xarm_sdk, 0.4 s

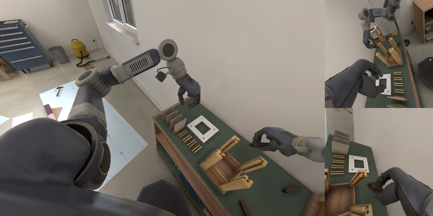R 438 -270 300, 0 0 -100, 93 37 0, 11, tips 15 33 124, 23 59 125, 6 60 125, -10 42 56, -22 42 51. L 454 69 387, 0 0 -100, 4 100 0, 20, tips 15 -29 124, 23 -64 125, 6 -64 125, -10 -41 66, -22 -39 60. Base. Camera 104 31 753, 59 27 -76, 41 -91 0
right.set_servo_cartesian([437.9, -269.8, 299.8, 180.0, 0.2, 111.6])
right.set_gripper_position(98)
right.move_thumb(15.0, 33.5, 123.5)
right.move_index(23.2, 59.5, 125.0)
right.move_middle(5.8, 59.6, 124.7)
right.move_ring(-10.3, 42.2, 56.1)
right.move_little(-21.8, 41.7, 51.2)
left.set_servo_cartesian([454.5, 69.4, 386.7, -179.9, -0.1, 177.5])
left.set_gripper_position(174)
left.move_thumb(15.0, -29.4, 124.1)
left.move_index(23.3, -63.7, 124.9)
left.move_middle(6.4, -64.3, 125.3)
left.move_ring(-10.3, -40.7, 66.3)
left.move_little(-21.5, -38.5, 59.8)
base.move(0.0, 0.0, 0.0)

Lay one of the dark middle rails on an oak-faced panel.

right.set_servo_cartesian([398.9, -188.3, 310.7, 180.1, -0.1, 139.3])
right.set_gripper_position(0)
right.move_thumb(16.4, 47.8, 118.8)
right.move_index(22.6, 51.7, 122.7)
right.move_middle(5.5, 52.6, 121.7)
right.move_ring(-10.6, 42.5, 55.8)
right.move_little(-21.4, 41.6, 51.1)
left.set_servo_cartesian([454.3, 69.6, 386.8, -179.9, -0.1, 177.5])
left.set_gripper_position(177)
left.move_thumb(15.1, -29.1, 124.1)
left.move_index(23.4, -63.8, 124.9)
left.move_middle(6.4, -64.4, 125.3)
left.move_little(-21.2, -38.6, 60.0)
base.move(0.1, 0.1, 0.0)
